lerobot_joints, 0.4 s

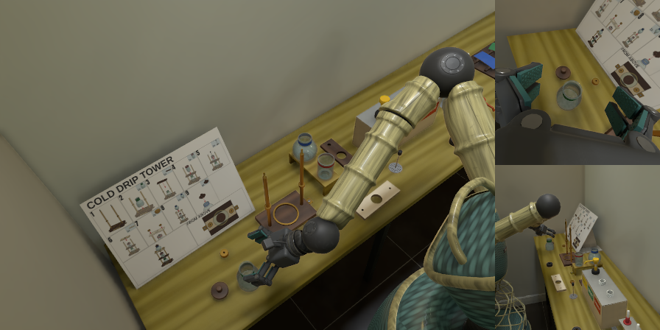R joints 118 10 72 134 43 45 91, 446 285 901, 33 70 -64, 90 -43 0, 112. Torso joints 481. Camera -28 366 1885, 62 -14 -77, -35 -93 -10
{"j1.pos": 117.9, "j2.pos": 9.6, "j3.pos": 72.4, "j4.pos": 134.2, "j5.pos": 42.6, "j6.pos": 44.9, "j7.pos": 91.0, "grip.pos": 100, "t1.pos": 481.0}

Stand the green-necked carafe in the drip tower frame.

{"j1.pos": 114.2, "j2.pos": 7.1, "j3.pos": 71.1, "j4.pos": 132.1, "j5.pos": 38.8, "j6.pos": 46.4, "j7.pos": 91.8, "grip.pos": 100, "t1.pos": 481.0}
